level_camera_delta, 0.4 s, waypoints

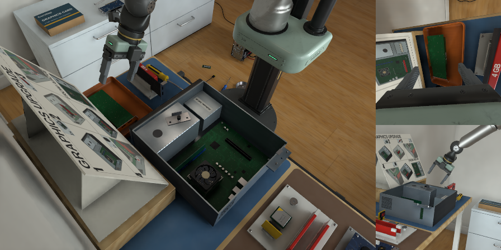R -176 586 587, -34 88 -34, 62 48 62, 91. Camera 693, 4 81 59, 100 -5 0

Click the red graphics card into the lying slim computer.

R575483568540501460452
